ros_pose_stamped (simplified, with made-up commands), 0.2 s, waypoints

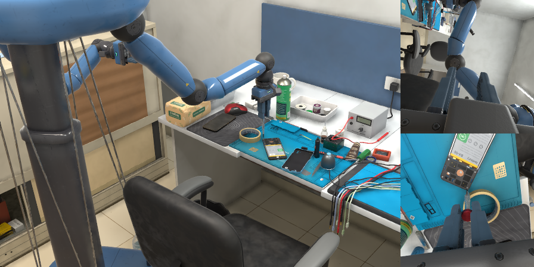R 434 -617 876, 0 0 -100, -76 65 0, 16. L 472 -111 1097, -35 -94 -1, -1 0 100, 35. Base. Camera -1325 -737 1774, 85 19 -49, 19 -98 -4
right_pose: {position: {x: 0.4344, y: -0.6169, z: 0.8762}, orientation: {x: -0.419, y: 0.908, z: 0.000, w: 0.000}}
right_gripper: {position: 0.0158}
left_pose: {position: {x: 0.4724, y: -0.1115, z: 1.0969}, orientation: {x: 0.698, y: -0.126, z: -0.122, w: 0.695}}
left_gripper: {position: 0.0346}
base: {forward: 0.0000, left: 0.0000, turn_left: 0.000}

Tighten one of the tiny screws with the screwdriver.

right_pose: {position: {x: 0.4340, y: -0.6178, z: 0.8718}, orientation: {x: -0.200, y: 0.980, z: 0.000, w: 0.000}}
right_gripper: {position: 0.0005}
left_pose: {position: {x: 0.4731, y: -0.1124, z: 1.0967}, orientation: {x: 0.698, y: -0.126, z: -0.122, w: 0.694}}
base: {forward: -0.0001, left: 0.0000, turn_left: 0.000}
